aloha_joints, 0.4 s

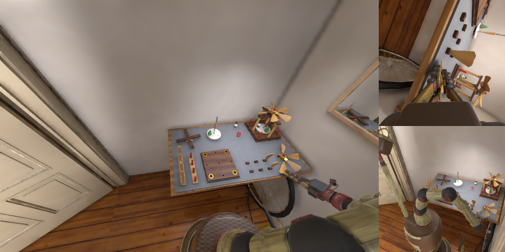R joints 74 21 42 88 69 67 101, 402 -426 52, 80 33 -50, 31 49 81, 2. Torso joints 173. Base. Camera 55 186 826, 69 2 -72, 2 -100 0
[1.291, 0.374, 0.727, 1.541, 1.212, 1.165, 1.765, 0.01, 0.173, 0.000, 0.000, 0.000]

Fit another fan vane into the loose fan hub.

[1.287, 0.380, 0.732, 1.540, 1.217, 1.160, 1.757, 0.00, 0.173, 0.000, 0.000, 0.000]
